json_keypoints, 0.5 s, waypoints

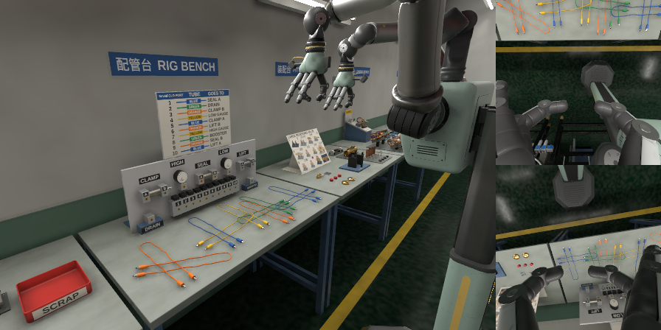R 410 30 526, 0 0 -100, 0 100 0, 34, tips 0 -31 131, 23 98 133, 0 21 129, -23 98 133. L 332 356 575, 0 0 -100, 0 -100 0, 37, tips 0 32 132, 23 -101 130, 0 -22 129, -23 -101 130. Base. Camera -202 1096 637, 73 -62 -29, -66 -75 -2
{"right": {"points": [410.4, 30.6, 645.9, 410.0, 3.4, 526.0, 410.0, 57.1, 525.8], "thumb": [0.0, -30.6, 131.0], "index": [23.0, 98.3, 133.0], "middle": [0.0, 20.8, 128.6], "ring": [-23.0, 98.3, 133.0]}, "left": {"points": [331.8, 356.0, 694.7, 331.5, 327.4, 574.7, 331.5, 384.1, 574.6], "thumb": [0.0, 32.3, 131.7], "index": [23.0, -100.8, 130.3], "middle": [0.0, -22.2, 129.3], "ring": [-23.0, -100.8, 130.3]}, "base": [0.0, 0.0, 0.000]}

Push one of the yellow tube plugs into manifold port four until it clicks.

{"right": {"points": [410.3, 30.4, 645.9, 410.1, 2.2, 525.9, 410.0, 58.2, 525.8], "thumb": [0.0, -28.0, 128.5], "index": [23.0, 103.1, 129.1], "middle": [0.0, 24.9, 130.5], "ring": [-23.0, 103.1, 129.1]}, "left": {"points": [331.7, 356.0, 694.6, 331.6, 327.8, 574.6, 331.6, 384.0, 574.6], "thumb": [0.0, 27.0, 128.6], "index": [23.0, -102.1, 129.6], "middle": [0.0, -26.5, 131.1], "ring": [-23.0, -102.1, 129.6]}}
